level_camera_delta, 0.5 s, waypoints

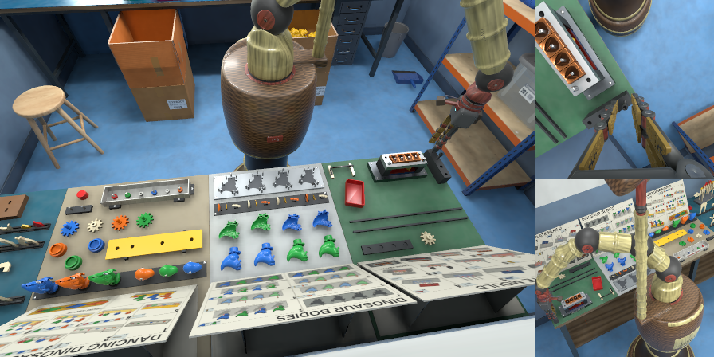R 633 713 650, -1 100 0, 37 0 93, 27. Base. Camera 800, 2 83 56, 100 -2 0

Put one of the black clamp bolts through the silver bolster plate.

R499505501500500499473 B500500500
